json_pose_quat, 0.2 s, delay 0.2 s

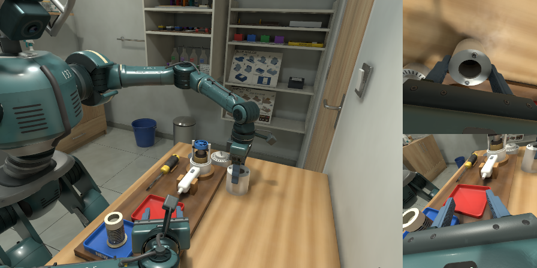R 455 -26 87, -46 83 -30, 87 49 0, 62. L 573 250 64, -1 -1 -100, 0 -100 1, 73. Base. Camera 691 -402 508, -32 84 -43, 93 37 3
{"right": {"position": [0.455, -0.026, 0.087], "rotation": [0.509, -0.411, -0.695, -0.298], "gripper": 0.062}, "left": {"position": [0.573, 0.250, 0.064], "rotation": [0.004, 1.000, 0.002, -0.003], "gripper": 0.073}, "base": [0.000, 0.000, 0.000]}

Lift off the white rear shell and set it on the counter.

{"right": {"position": [0.455, -0.025, 0.087]}, "left": {"position": [0.573, 0.250, 0.061], "rotation": [0.004, 1.000, 0.003, -0.002], "gripper": 0.086}}
